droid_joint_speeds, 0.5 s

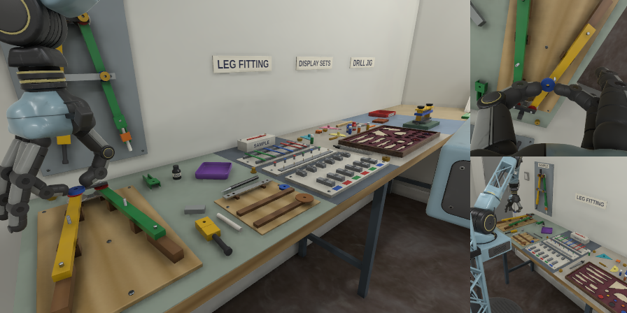R joints -22 48 28 86 -26 53 -47, 640 485 107, 0 0 -100, -26 97 0, 20, tips 0 -24 158, 30 95 176, 0 19 160, -30 95 176. Torso joints 489. Camera 140 532 297, 71 -63 -33, -67 -74 -4

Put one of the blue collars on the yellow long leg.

[-0.04, 0.08, 0.00, -0.09, -0.01, 0.01, -0.02, 0.97, 0.000, 0.000, 0.000, 0.000, 0.000, 0.000, 0.000, 0.000, 0.000, 0.000, 0.000, 0.000, 0.000]
